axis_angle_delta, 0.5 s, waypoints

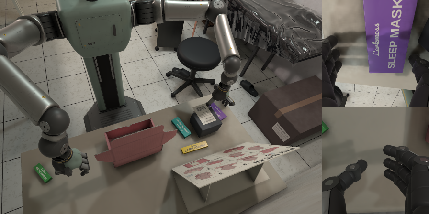R 643 -252 120, 0 -1 -100, 1 100 -1, 26, tips 0 -23 145, 23 21 147, 0 21 147, -23 21 147. L 509 503 17, -1 0 -100, 9 -100 -1, 115, tips 0 66 146, 23 -66 147, 0 -66 147, -23 -66 147. Base. Camera 970 -94 898, -51 28 -81, 39 92 7

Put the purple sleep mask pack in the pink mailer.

right position: 0.0 -0.1 -0.1; rotation: 0.31 0.90 -0.30 0.1; gripper: 2.6; thumb: 0.0 0.0 0.0; index: 0.0 0.0 0.0; middle: 0.0 0.0 0.0; ring: 0.0 0.0 0.0
left position: 0.1 -0.3 -0.4; rotation: 0.07 0.09 0.99 1.3; gripper: 9.1; thumb: 0.0 -1.2 -0.1; index: 0.0 1.5 -0.1; middle: 0.0 1.4 -0.1; ring: 0.0 1.5 -0.1
base: 0.0 0.0 0.0
